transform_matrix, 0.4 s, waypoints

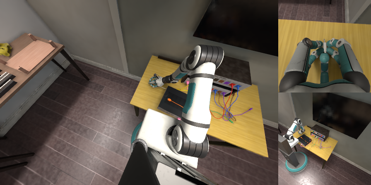R 510 278 793, -4 72 -70, 62 -52 -58, 21, tips 0 -22 146, 22 -7 147, 10 8 144, 12 -17 93, -8 -5 142. Base. Camera -1 210 1637, 39 16 -91, 37 -93 0
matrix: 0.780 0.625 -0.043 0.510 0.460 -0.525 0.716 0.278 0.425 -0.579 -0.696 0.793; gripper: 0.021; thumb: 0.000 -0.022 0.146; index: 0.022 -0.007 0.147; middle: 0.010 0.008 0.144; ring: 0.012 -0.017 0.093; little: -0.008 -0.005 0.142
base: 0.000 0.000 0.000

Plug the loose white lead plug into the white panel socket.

matrix: 0.900 0.359 0.248 0.632 0.106 -0.731 0.674 0.273 0.423 -0.580 -0.696 0.810; gripper: 0.006; index: 0.021 -0.007 0.146; middle: -0.002 -0.001 0.135; ring: 0.012 -0.017 0.094; little: 0.004 0.002 0.133
